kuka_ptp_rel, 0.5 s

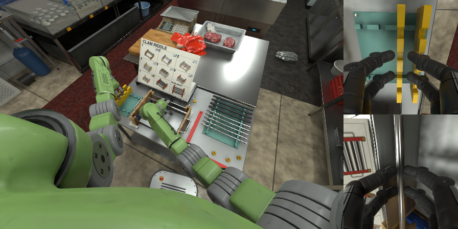R joints -52 22 17 52 112 89 46, 563 159 75, 69 -17 -71, -69 17 -71, 6, tips 18 -11 145, 18 11 145, -18 11 145, -18 -11 145. L joints 33 34 22 42 138 121 1, 553 511 100, 1 0 -100, 24 97 0, 17, tips 18 17 146, 18 -17 147, -18 -17 147, -18 17 146. Torso joints 767. Base. Head 13 60. Camera 99 18 789, 49 11 -87, 23 -97 0

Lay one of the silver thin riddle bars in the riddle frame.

R: PTP_REL {A1 0.01, A2 4.29, A3 -6.27, A4 -6.20, A5 0.91, A6 -7.57, A7 8.81}
R: GRIP(0.0)
L: PTP_REL {A1 -0.01, A2 -0.13, A3 0.12, A4 0.10, A5 -0.07, A6 0.11, A7 -0.05}
L: GRIP(17.9)
